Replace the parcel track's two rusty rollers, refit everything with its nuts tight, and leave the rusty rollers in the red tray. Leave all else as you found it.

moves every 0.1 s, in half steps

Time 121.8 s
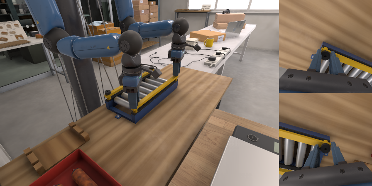C531 R489591372500600500482500402034e416535404 L542590439500600500459500409025e478535488

R500500500500500500500
hold
hold
hold
L500500500
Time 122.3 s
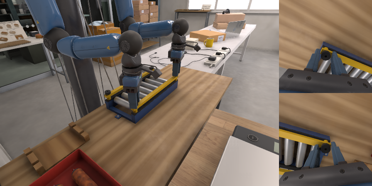C531 R489591372500600500482500402034e416535404 L542591439500600500459500409034e478535488

hold
hold
R500498500500450500500 L500500500500452500500
R500498500500400500500 L500500500500402500500
R500500500502384501500 L500500500500384500500
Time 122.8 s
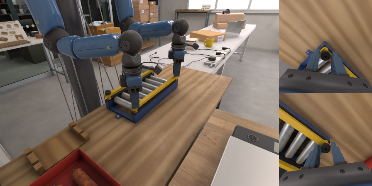C531 R489591372500600500530500405034e416535404 L542591439500600500505500400034e478535488

R500500500502384501500 L500498500500382500500
R500500500500384500500 L500498500500382500500
R500498500500384500500 L500500500500384500500
R500498500500382500500 L500500500500384500500
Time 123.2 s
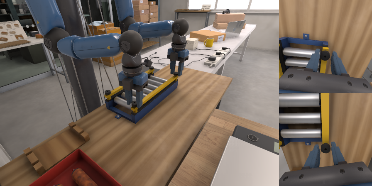C531 R489591372500600500593500463034e416535404 L542591439500600500581500442034e478535488

R502500501501382498500 L500500500500382500500
R500500500500384500500 L500498500500382500500
R500500500500384500500 L500498500500384500500
R500500500500382500500 L500500500500384500500
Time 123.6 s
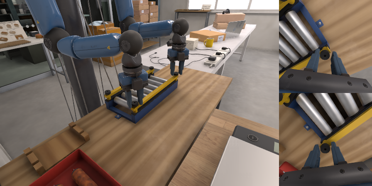C531 R490591372500600500587500550034e416535404 L542591439500600500596500527034e479535488

R500500500500382500500 L499500502499382502500
R500498500500384500500 L499500502499382502500
R500498500500384500500 L500500500500384500500
R500500500500382500500 L498500499500384500500
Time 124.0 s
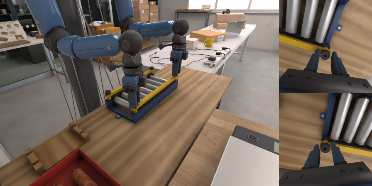C531 R490591372500600500515500599034e416535404 L542591439500600500539500592034e479535487

R500500500500382500500 L498498499500384500500
R500498500500384500500 L500498500500384500500
R500498500500384500500 L500500500500382500500
R500500500500384500500 L500500500500382500500
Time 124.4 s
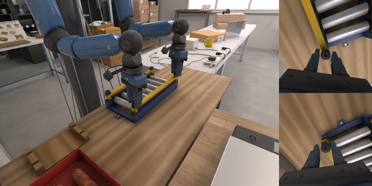C531 R490591372500600500432500574034e416535404 L542591439500600500452500588034e479535488

R500500500500382500500 L500500500500384500500
R500500500500382500500 L500498500500384500500
R500500500500384500500 L500498500500382500500
R500498500500384500500 L500500500500382500500
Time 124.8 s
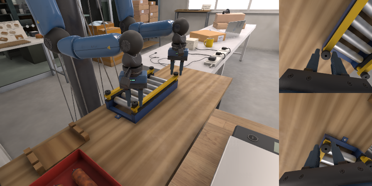C531 R490591372500600500400500493034e416535403 L542591439500600500401500517034e479535488

R500498500500382500500 L500500500500384500500
R500500500501384498500 L500500500500384500500
R500500500501392498481 L500498500500392500481
R500500500500434500500 L499498502500434500500
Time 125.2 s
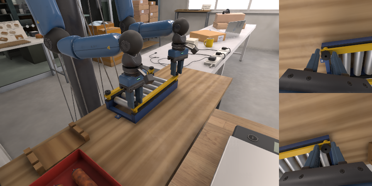C531 R490591372500600500437500422034e416535404 L542590439500600500420500440034e479535488

R500498500500486500500 L499500502500486500500
R500498500500546500500 L500500500500546500500
R499498502500594500500 L502500501501594498500
R499498502500614500500 L502500501501614498500
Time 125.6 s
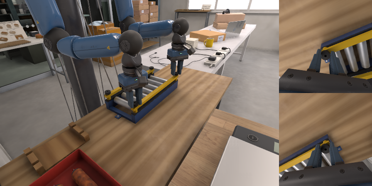C531 R489591372500600500410500457026e416535404 L542590439500600500402500480026e478535488

R501500503500616500500 L502500501500616500500
R501500503500618500500 L502500501498616499500
R501500503500618500500 L502500501498618499500
R501500503500616500500 L502500501500618500500
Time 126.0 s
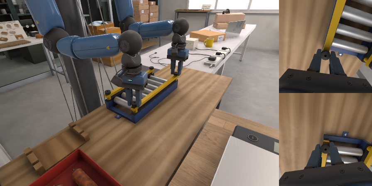C531 R489591372500600500410500543026e416535404 L542591439499600500423500564026e479535487

R504500502500616500500 L502500501500618500500
R504500502500618500500 L502500501498616499500
R504500502500618500500 L502500501498616499500
R504500502500616500500 L502500501500618500500
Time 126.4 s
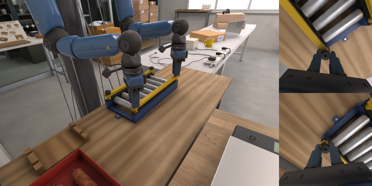C531 R489591372500600500477500597026e416535404 L542591439500600500502500600026e479535487

R504500500500616500500 L502500501500618500500
R504500500500618500500 L502500501500616500500
R504500500500618500500 L502500501500616500500
R504500500500618500500 L502500501500618500500
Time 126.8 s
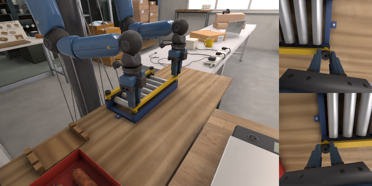C531 R489591372500600500562500578026e416535404 L542591439500600500579500561026e479535488

R505500498500618500500 L502500501500618500500
R504500497500616500500 L502500501500616500500
R504500497498616499500 L502500501500616500500
R504500497498618499500 L502500501500618500500
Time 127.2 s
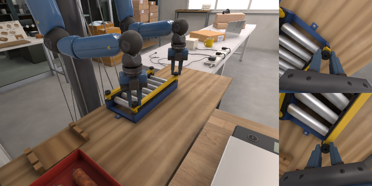C531 R489591372500600500600500501026e416535404 L542591439500600500597500476026e478535488

R504500497498618499500 L502500501500618500500
R502500496500618500500 L502500501500616500500
R501500498500616500500 L502500501502616501500
R501500498497616501500 L502500501502616501500
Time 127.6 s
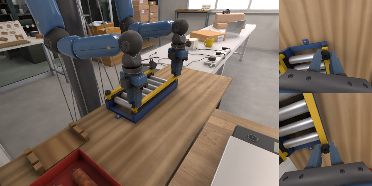C531 R490591372500600501563500423026e416535404 L542591439500600500542500409026e478535488

R501500498499618502500 L502502501500616500500
R501500498500618500500 L502502501500618500500
R500500500500608500510 L502502501500610500510
R500500500500568500508 L502500501500568500508
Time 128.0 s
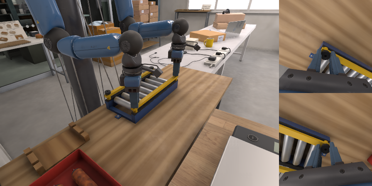C531 R490591372500600500487500401026e416535404 L542591439500600500463500407026e478535488

R500500500500524500500 L502500501500524500500
hold
R500500500500500500500
hold
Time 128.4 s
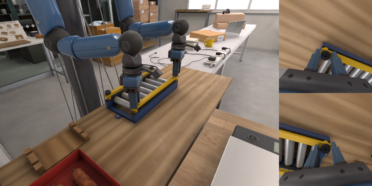C531 R490591372500600500482500402034e416535404 L542591439500600500458500409034e478535488

hold
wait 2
R499498502500450500500 L500500500500450500500
R500498500500400500500 L500500500500400500500
R500500500500384500500 L500500500502384501500
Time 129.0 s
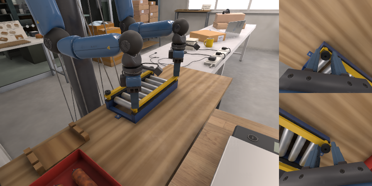C531 R490591372500600500519500402034e416535404 L542591439500600500495500400034e478535488

R500500500500384500500 L500500500502384501500
R500500500500384500500 L500500500500384500500
R500500500500384500500 L498500499501382498500
R500498500500382500500 L497498501500382500500
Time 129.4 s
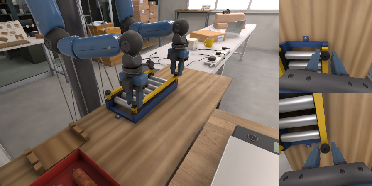C531 R490591372500600500588500453034e416535404 L542591439500600500575500433034e479535487

R500498500500382500500 L499498502500384500500
R500500500500384500500 L500500500500384500500
R500500500500384500500 L500500500500382500500
R500500500500382500500 L500500500500382500500
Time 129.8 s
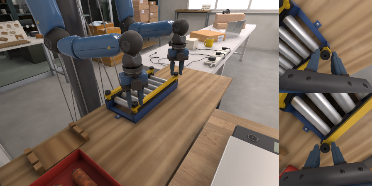C531 R490591372500600500592500540034e416535404 L542591439500600500599500517034e479535488

R499500502500382500500 L500500500500384500500
R499500502500384500500 L500500500500384500500
R500498500500384500500 L500500500500384500500
R500498500500384500500 L500500500500384500500
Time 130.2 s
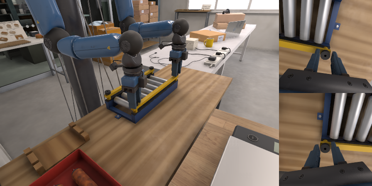C531 R490591372500600500526500596034e416535404 L542591439500600500549500587034e479535488

R500500500500384500500 L500498500500382500500
R500500500500382500500 L500498500500382500500
R498500499500382500500 L500500500500384500500
R498500499500384500500 L500500500500384500500
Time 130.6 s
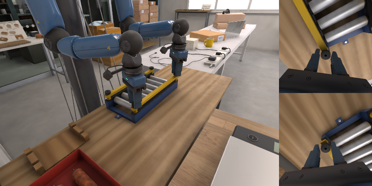C531 R490591372500600500441500581034e416535404 L542591439500600500463500593034e479535487

R500500500500384500500 L500500500498382499500
R500498500500384500500 L500500500498382499500
R500498500500382500500 L499500502500384500500
R500500500498382499500 L499498502500384500500
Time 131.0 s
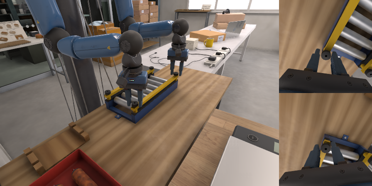C531 R490591372500600500400500504034e416535403 L542591439500600500404500528034e478535488

R500500500500384500500 L500498500500384500500
R499500502500384500500 L498500499500382500500
R500500500500392500481 L498500499500392500481
R500500500500432500500 L500500500500434500500
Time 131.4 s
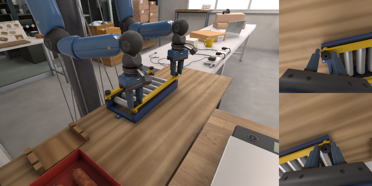C531 R490591372500600500432500427034e416535404 L542591439500600500416500445034e478535488

R500498500500484500500 L500500500500486500500
R500498500500546500500 L500500500500546500500
R500500500500594500500 L502500501500594500500
R500500500500614500500 L502500501500614500500
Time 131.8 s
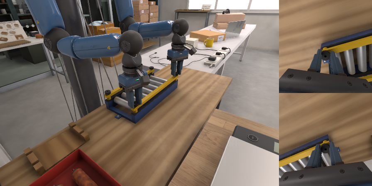C531 R489591372500600500415500447026e416535404 L542591439500600500405500470024e478535488

R502500501500618500500 L502500501500616500500
R502500501500618500500 L502500501500618500500
R502500501500616500500 L502500501500618500500
R502500501500616500500 L502500501500616500500
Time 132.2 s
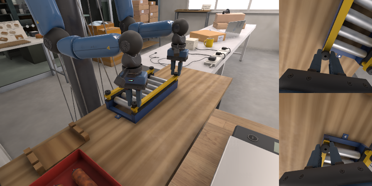C531 R489591372500600500406500533025e416535404 L542591439500600500417500555024e478535488

R502500501500618500500 L502500501500618500500
R502500501500618500500 L504500502500618500500
R504500502500616500500 L504500502500616500500
R504500502500616500500 L504500502500616500500
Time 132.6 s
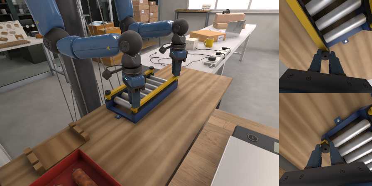C531 R489591372500600500467500594025e416535404 L541591439500600500491500600024e478535488

R504500500500618500500 L504500500500618500500
R504500500500618500500 L503500499500618500500
R504500500500616500500 L503500499500616500500
R503500499500616500500 L503500499500616500500
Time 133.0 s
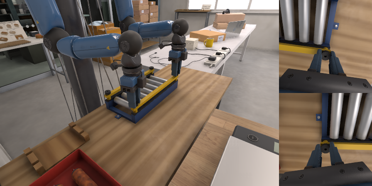C531 R489591372500600500553500585025e416535404 L542591439500600500572500569024e478535488

R503500499500618500500 L503500499500616500500
R503500499500618500500 L503500499500618500500
R503500499500616500500 L503500499500618500500
R503500499500616500500 L503500499500616500500
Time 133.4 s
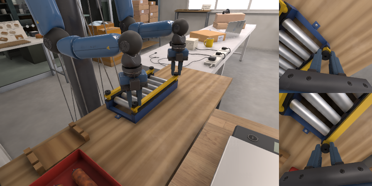C531 R489591372500600500599500512025e416535404 L542591439500600500599500487024e478535488

R503500499500616500500 L503500499500616500500
R503500499500618500500 L503500499500618500500
R501500498500618500500 L500500500500618500500
R501500498500616500500 L500500500500616500500
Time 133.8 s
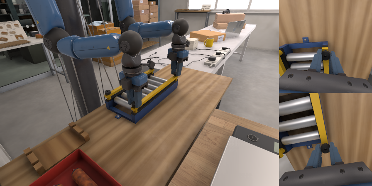C531 R489591372500600500571500430025e416535404 L542591439500600500552500414024e478535488

R501500498500616500500 L500500500500616500500
R501500498500618500500 L500500500500618500500
R500500500500610500510 L500500500500610500510
R500500500500568500509 L500500500500568500500
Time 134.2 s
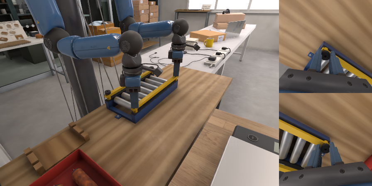C531 R490591372500600500492500400025e416535404 L542591439500600500468500405024e478535488

R500500500500524500500 L502500501500524500500
hold
L500500500
hold
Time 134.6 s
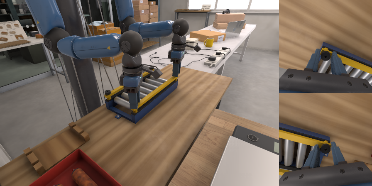C531 R490591372500600500482500402034e416535404 L542591439500600500458500409034e478535488

hold
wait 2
R500500500502450501500 L499500502500450500500
R500500500502400501500 L499500502500400500500
R500500500500384500500 L500500500500384500500
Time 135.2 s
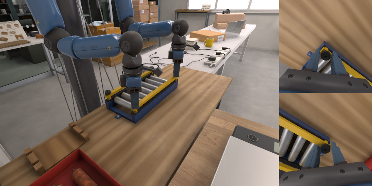C531 R490591372500600500519500402034e416535403 L542591439500600500494500400034e478535488

R500500500500384500500 L500498500500384500500
R500500500500384500500 L500498500500384500500
R500498500500382500500 L500500500500382500500
R499498502500382500500 L500500500500382500500
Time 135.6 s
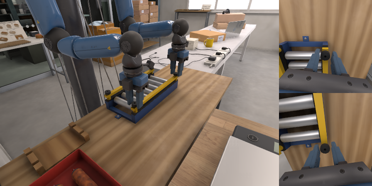C531 R490591372500600500588500453034e416535404 L542591439500600500574500433034e478535488

R499500502500384500500 L500500500500384500500
R500500500500384500500 L500500500500384500500
R500500500500382500500 L500500500500382500500
R500500500500384500500 L500498500500382500500
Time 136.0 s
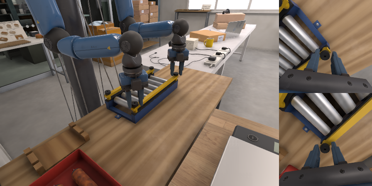C531 R490591372500600500592500540034e416535404 L542591439500600500599500517034e479535488

R500500500500384500500 L500498500500384500500
R500498500500382500500 L500500500500384500500
R498498499500382500500 L498500499500382500500
R498500499500384500500 L498500499500382500500
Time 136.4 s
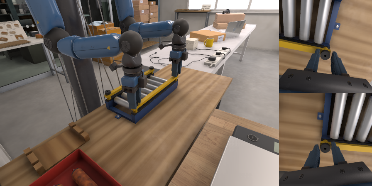C531 R490591372500600500526500597034e416535404 L542591439500600500549500587034e479535487

R500500500499384502500 L500500500500384500500
R500500500499384502500 L500498500500384500500
R500500500500382500500 L500498500498382499500
R500500500500382500500 L500500500498384499500
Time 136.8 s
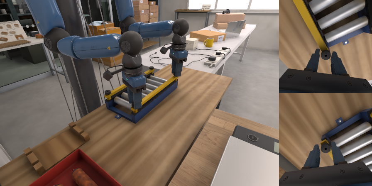C531 R490591372500600500441500581034e416535404 L542591439500600500462500593034e478535488

R500498500500384500500 L499500502500384500500
R500498500500384500500 L499500502500382500500
R500500500500382500500 L500500500500382500500
R500500500500382500500 L500500500500384500500
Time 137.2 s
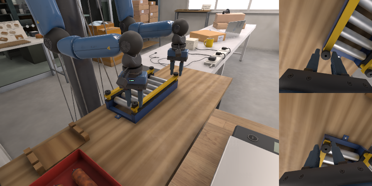C531 R490591372500600500400500504034e416535404 L542591439500600500404500528034e478535488

R500500500500384500500 L500498500500384500500
R500498500500384500500 L500498500500382500500
R499498502500390500481 L500500500500390500481
R499500502500432500500 L500500500500434500500
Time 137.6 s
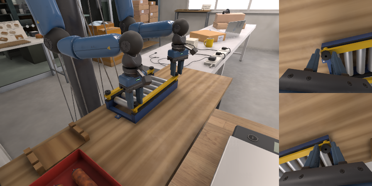C531 R490591372500600500433500426034e416535404 L542591439500600500417500445034e479535488

R500500500500486500500 L500500500500486500500
R500500500500548500500 L500500500500546500500
R500500500500594500500 L501500503500594500500
R502500501500612500500 L501500503500614500500
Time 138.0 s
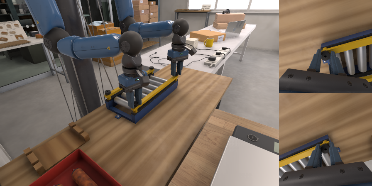C531 R489591372500600500415500447024e416535404 L542591439500600500405500469026e479535487

R502500501500616500500 L501500503500618500500
R502500501500618500500 L502500501498618499500
R502500501500618500500 L502500501498618499500
R502500501500618500500 L502500501500618500500
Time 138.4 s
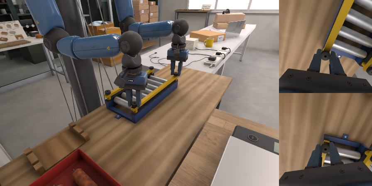C531 R489591372500600500406500533024e416535404 L542591439500600500416500555026e478535488

R502500501500618500500 L504500502500618500500
R502500501500616500500 L504500502500616500500
R504500502500616500500 L504500502500616500500
R504500502500616500500 L504500502498618499500
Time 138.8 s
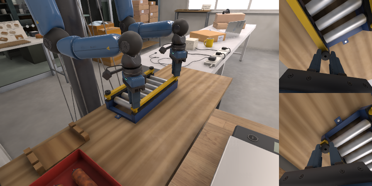C531 R489591372500600500467500594024e416535404 L541591439499600500490500600026e479535488

R504500500500616500500 L504500500498618499500
R503500499500618500500 L504500500500618500500
R503500499500618500500 L504500500500618500500
R503500499500618500500 L503500499500616500500
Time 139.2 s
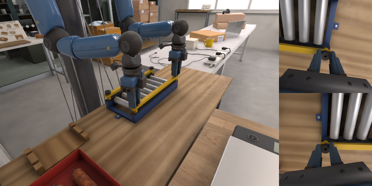C531 R489591372500600500553500585024e416535404 L541591439500600500572500569026e479535487

R503500499500618500500 L503500499500616500500
R503500499499616502500 L503500499500618500500
R503500499500616500500 L503500499500618500500
R503500499500618500500 L503500499500616500500
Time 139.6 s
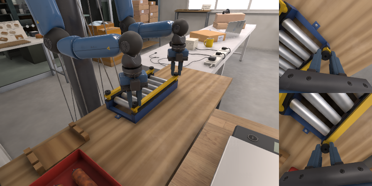C531 R489591372500600500599500512024e416535404 L542591439500600501599500487026e478535488

R503500499500618500500 L503500499499618502500
R503500499500616500500 L501500498499618502500
R501500498500616500500 L501500498500616500500
R501500498500618500500 L500500500500616500500
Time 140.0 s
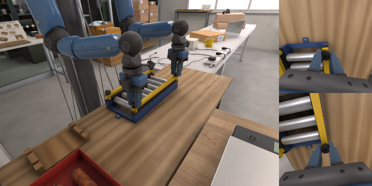C531 R489591372500600500571500430024e416535404 L542591439500600500552500415026e478535488

R501500498500618500500 L500500500500618500500
R501500498500616500500 L500500500500618500500
R500500500500608500510 L500500500500608500510
R500500500500568500500 L500500500500568500508
